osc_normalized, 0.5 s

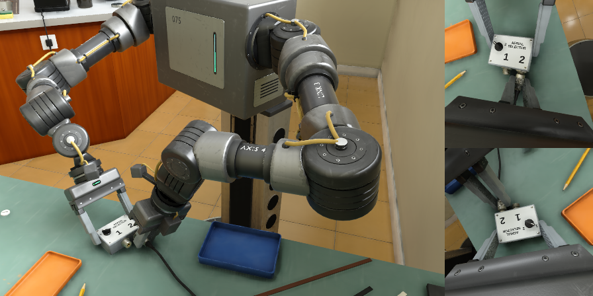R 485 123 821, -1 57 -82, 100 1 0, 80. L 456 194 820, 26 -38 -89, -96 -1 -27, 17. Base. Camera 739 712 1397, -60 -60 -53, -71 70 0

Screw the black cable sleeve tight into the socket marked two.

[0.000, 0.000, 0.000, 0.004, 0.002, 0.008, -0.74, -0.002, 0.001, 0.002, 0.001, 0.004, -0.004, 0.51, 0.000, 0.000, 0.000]
